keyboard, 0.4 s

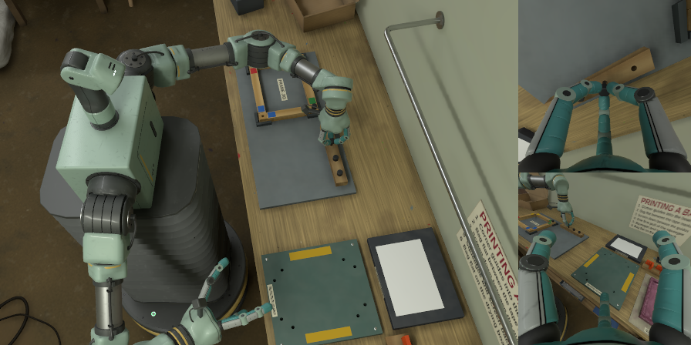R -101 1062 320, 74 25 62, 52 38 -77, 142, tips 0 -82 147, 71 41 147, -71 41 147. L 148 1288 880, 0 100 0, -16 0 99, 11, tips 0 12 146, 12 -6 146, -12 -8 147. Base. Camera 1347, -5 86 51, 100 6 0

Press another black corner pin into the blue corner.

L> a44 r28 w26 k4 l14 x11 thumb 0 -1 -1 index -2 0 -1 middle 1 2 -1
